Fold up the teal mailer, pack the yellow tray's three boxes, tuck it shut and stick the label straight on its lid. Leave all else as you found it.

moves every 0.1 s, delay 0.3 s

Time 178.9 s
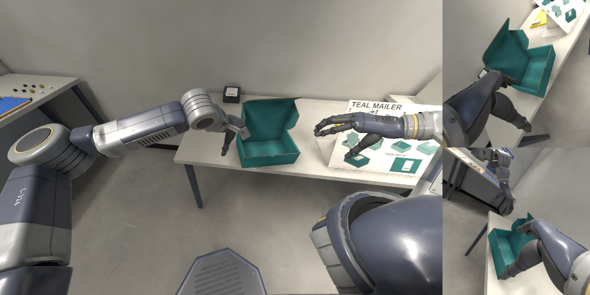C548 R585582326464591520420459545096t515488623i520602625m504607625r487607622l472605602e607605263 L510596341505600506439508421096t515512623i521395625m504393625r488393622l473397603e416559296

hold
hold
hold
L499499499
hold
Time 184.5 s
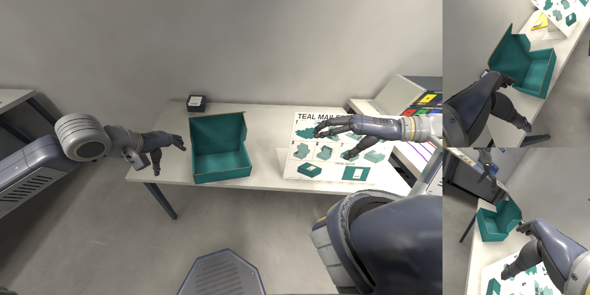C548 R585584326464591520421459545096t515488623i520602625m504607625r487607622l472605602e606606262 L456597323505600507445508417096t515512623i521395625m504393625r488393622l473397603e375567256

L482499491e494503479 B502483497
L481499492 B502483497
L481500493500499500500 B502483497
L481500493 B501483497
L482499491 B501482497
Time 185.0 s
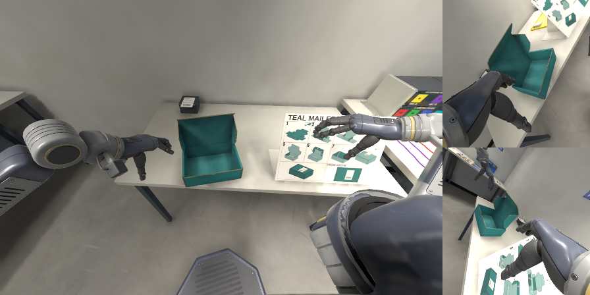C548 R585583326464591520421459545096t515488623i520602625m504607625r487607622l472605602e606606263 L447597319505600507445509417096t515512623i521395625m504393625r488393622l473397603e372569245

L482499491500499500500 B502482497
L482500491e499503481 B502482497
L481500493e499502481 B502483497
L480500492e500503481 B502483497
L481499491500499500500 B502483497
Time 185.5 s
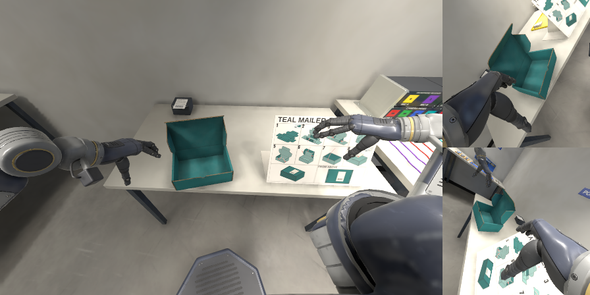C548 R585584326464591520420459545096t515488623i520602625m504607625r487607622l472605602e606606263 L437597315505600507447509416096t515512623i521395625m504393625r488393622l473397603e371572234

L481500491 B501482497
L482500491 B501482496
L482499491500499500500 B502482496
L482499491 B502482497
L481500492e502502485 B502483497
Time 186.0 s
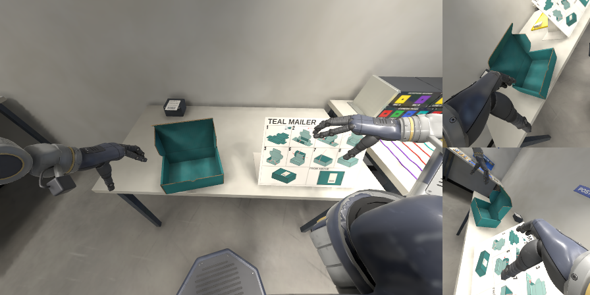C548 R585584326464591520420459545096t515488623i520602625m504607625r487607622l472605602e607606263 L425598310505600507447509415096t515512623i521395625m504393625r488393622l473397603e372575222

L481500492e502501486 B501483497
L481500491500499500500 B501483497
L482499490 B502482497
L483499491 B502482497
L482500492 B502483497
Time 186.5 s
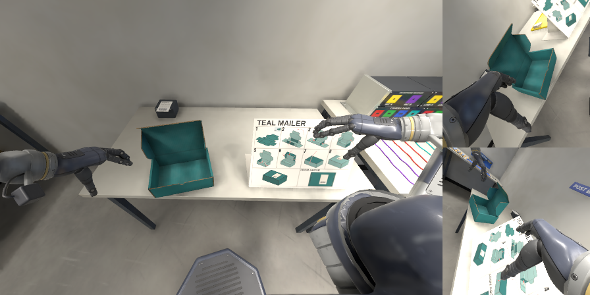C548 R585583326464591520420459545096t515488623i520602625m504607625r487607622l472605602e607605263 L415597306505600507449509415096t515512623i521395625m504393625r488393622l473397603e374577213

L482500492500499500500 B501483497
L482500491e503499489 B501483497
L483499491 B502483497
L483499491500499501500 B502484497
L483500492 B502484497
